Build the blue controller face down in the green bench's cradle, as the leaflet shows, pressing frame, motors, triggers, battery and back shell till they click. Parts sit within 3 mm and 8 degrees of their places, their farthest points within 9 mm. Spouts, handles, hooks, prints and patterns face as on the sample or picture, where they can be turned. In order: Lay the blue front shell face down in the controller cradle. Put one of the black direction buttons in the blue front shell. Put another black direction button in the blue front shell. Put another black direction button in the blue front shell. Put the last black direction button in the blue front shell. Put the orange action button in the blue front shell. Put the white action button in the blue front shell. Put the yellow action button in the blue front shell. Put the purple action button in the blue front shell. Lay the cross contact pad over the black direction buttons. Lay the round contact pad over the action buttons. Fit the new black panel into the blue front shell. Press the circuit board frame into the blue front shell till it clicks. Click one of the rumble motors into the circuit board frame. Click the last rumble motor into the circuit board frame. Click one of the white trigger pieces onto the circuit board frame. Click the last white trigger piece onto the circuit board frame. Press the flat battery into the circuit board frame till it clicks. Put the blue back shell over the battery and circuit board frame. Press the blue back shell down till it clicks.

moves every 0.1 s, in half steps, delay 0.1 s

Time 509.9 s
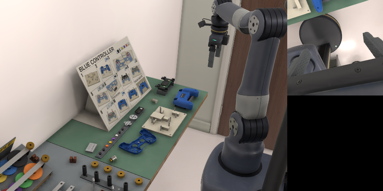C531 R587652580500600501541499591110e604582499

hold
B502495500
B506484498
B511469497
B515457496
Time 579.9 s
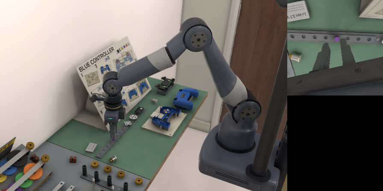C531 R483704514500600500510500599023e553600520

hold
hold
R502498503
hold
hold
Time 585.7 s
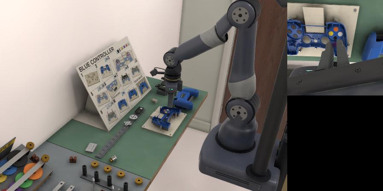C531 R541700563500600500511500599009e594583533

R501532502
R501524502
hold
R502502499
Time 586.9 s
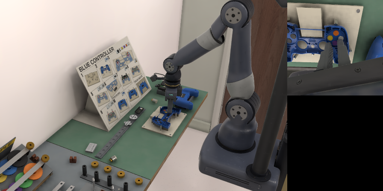C531 R541706563500600500511500599012e590584536

R487468493500504500500
R468466484500508500500
R436476472500514500500
R410490458500520500509
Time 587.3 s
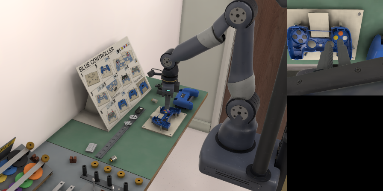C531 R536699560500600500515500599012e592583534

R397498450500522500500
R393500447500522500503
R398500449498522501500
R407502453498522501500
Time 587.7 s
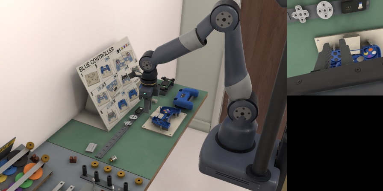C531 R514699550501600500531499595020e579587533

R421506461498518501500
R438510471500514500500
R465514483501508502500
R484518493499504503500
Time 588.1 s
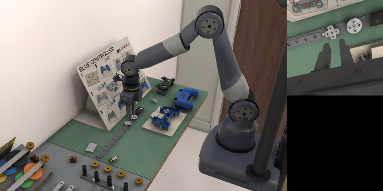C531 R498700542501600500543499590020e566592532

hold
R500502500
hold
hold
hold
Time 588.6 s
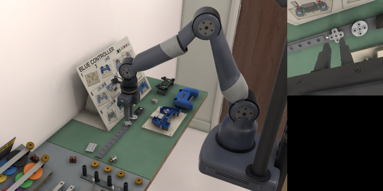C531 R497703541500600500544500590020e563594532

hold
hold
R503498501
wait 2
R514514501
R525528500
R518532499
R507530501
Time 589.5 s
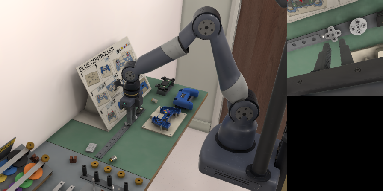C531 R500707541500600500544500590020e563594532

R503518501
hold
hold
R500498500
R498500501
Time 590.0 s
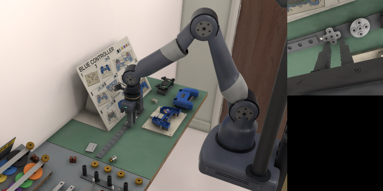C531 R500710541500600500544500590020e562595532

R498500501
hold
hold
R502498499500498500488
hold
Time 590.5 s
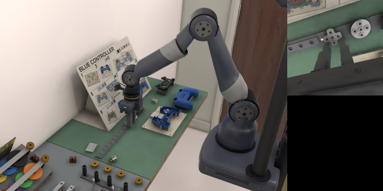C531 R499710541500600500544500590020e561595532

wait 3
R501500502500500500497
R501500502500500500497
R501498502500500500497
R503498501500500500497
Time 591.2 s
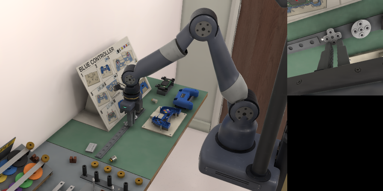C531 R499710541500600500543500590011e561595532

R503500501500500500497
R503500501500500500497
R500498500500500500504
hold
R503500501
R503498501
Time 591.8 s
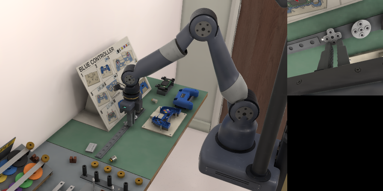C531 R499710541500600500543500590011e561595532

R503490501
R503478501
R507464501
R519454501
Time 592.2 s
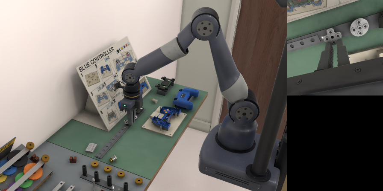C531 R500707541500600500543500590011e562594532

R552456503500502500500
R584464503
R600478504
R600492504500502500500
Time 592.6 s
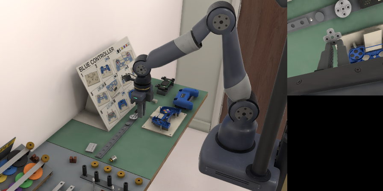C531 R513698541500600500544500590011e575588531

R584500503
R568500503
R545500502
R530500501
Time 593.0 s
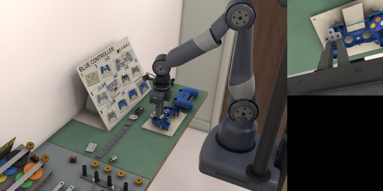C531 R530698542500600500545500589011e590584529

R514500501
hold
hold
hold
hold
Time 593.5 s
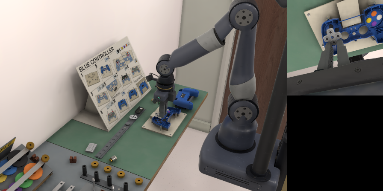C531 R532698542500600500545500590011e593583529

R502510499493500488500
R503522498487500477500
R503526498492500482500
R503522501
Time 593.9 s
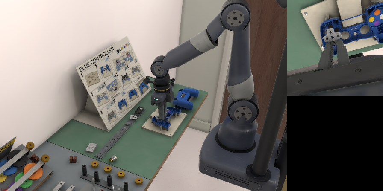C531 R532702542510599494545500590011e587584530

R503516501
R503514501
R498508501
R497504502
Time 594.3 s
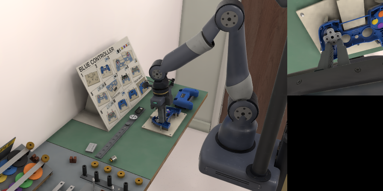C531 R533705542512599495545500590011e582586532

hold
hold
hold
R503498501499500498510
R503498501499500498504
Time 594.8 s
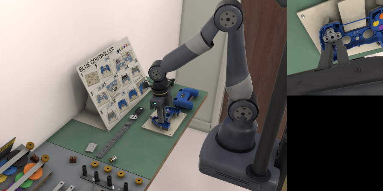C531 R532706542511599495545500590011e581586532

R500500500
hold
hold
hold
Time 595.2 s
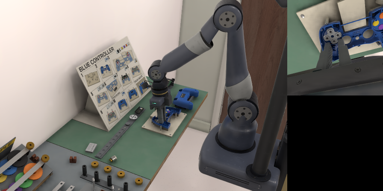C531 R532706542512599494545500590015e581586532

R501488502
R497474502501504502506
R475466509502516503500
R447466520503530505511
R413482533507548508500
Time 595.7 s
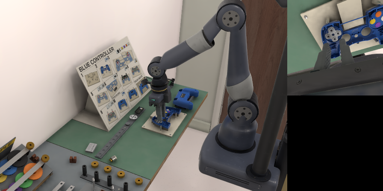C531 R530701542511599494549500587021e583585531

R393498539509560511509
R401512537510556510500
R423520529509544509500
R452526517506528506500
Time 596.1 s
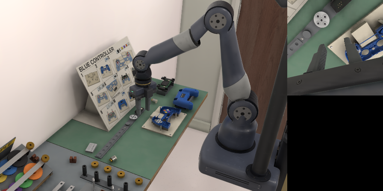C531 R509699550503600497579500562039e572589535

R480526509502514503500
R495514503501504502500
hold
hold
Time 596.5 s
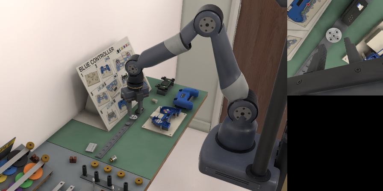C531 R503704552500600500587500550039e566593536

hold
R503514501
R504528500
R504528500
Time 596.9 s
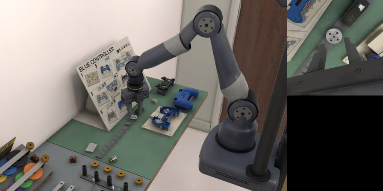C531 R503707552500600500586500550039e565593536

R503518501
R503510501
R501504502
hold
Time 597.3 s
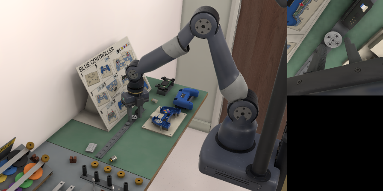C531 R503710552500600500586500550039e563595537

hold
R502498499500500500493
hold
hold
hold
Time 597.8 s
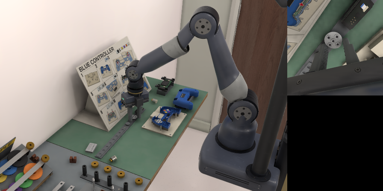C531 R503710552500600500586500550032e563595537

hold
hold
hold
hold
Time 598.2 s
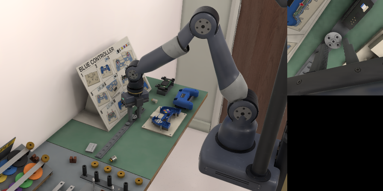C531 R503710552500600500586500550032e563595537

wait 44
R503490501
R504476503
R511460503
R526448506
